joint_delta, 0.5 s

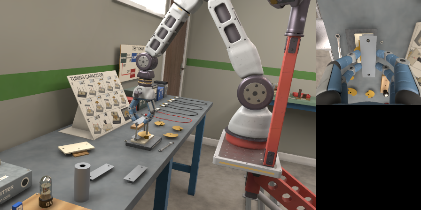R joints 2 26 124 1 30 -3, 691 -13 110, 1 0 -100, 100 0 1, 34, tips 19 -25 147, 18 26 146, -18 25 147, -18 -25 147. Torso joints 482. Base. Camera 281 1070 442, 29 -93 -22, -94 -32 9

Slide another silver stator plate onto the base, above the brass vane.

R500502501500497500512t500493500i500505500m500507500r500493500 B500500500
